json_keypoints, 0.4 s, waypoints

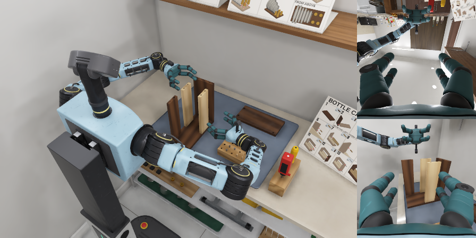R 454 -238 288, 24 97 0, 97 -24 0, 86, tips 18 -51 131, 19 51 131, -19 51 131, -19 -51 131. L 504 -30 409, -23 -97 0, 97 -23 0, 87, tips 19 51 131, 19 -52 131, -19 -51 131, -19 51 131. Base. Camera -379 -744 1291, 53 47 -71, 60 -79 -8
{"right": {"points": [425.9, -354.2, 288.1, 402.4, -225.0, 288.5, 505.9, -250.0, 288.3], "thumb": [18.2, -51.4, 131.4], "index": [18.6, 51.3, 130.9], "middle": [-18.6, 51.4, 131.4], "ring": [-18.6, -51.1, 130.9]}, "left": {"points": [532.0, 86.9, 408.9, 555.9, -42.2, 409.1, 452.2, -17.4, 408.8], "thumb": [18.5, 51.1, 131.2], "index": [18.6, -51.7, 131.4], "middle": [-18.6, -51.2, 131.4], "ring": [-18.6, 51.2, 131.1]}, "base": [0.0, 0.0, 0.000]}

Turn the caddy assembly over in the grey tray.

{"right": {"points": [424.7, -354.4, 288.5, 401.3, -225.3, 288.9, 504.7, -250.3, 288.6], "thumb": [18.2, -51.4, 131.3], "index": [18.6, 51.3, 131.5], "middle": [-18.6, 51.5, 131.4], "ring": [-18.6, -51.3, 130.9]}, "left": {"points": [530.6, 86.6, 409.4, 554.4, -42.5, 409.7, 451.0, -17.8, 409.4], "thumb": [18.2, 51.8, 131.5], "index": [18.6, -51.4, 131.4], "middle": [-18.6, -51.6, 131.4], "ring": [-18.6, 51.5, 131.1]}, "base": [34.1, -7.1, 0.109]}
